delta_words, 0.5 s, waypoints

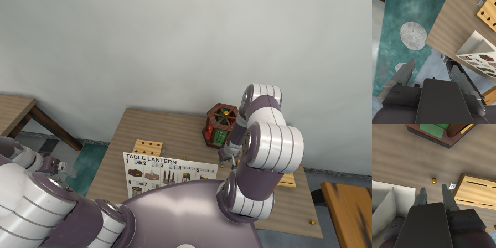R 212 824 323, 0 100 1, 96 0 26, 40. L -480 606 173, 1 100 -1, 98 -1 21, 94. Base. Camera 918, 0 83 56, 100 0 0

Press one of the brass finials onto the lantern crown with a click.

R down 38 near 2 tipaway 0 L away 1 tipaway 0 B500500500
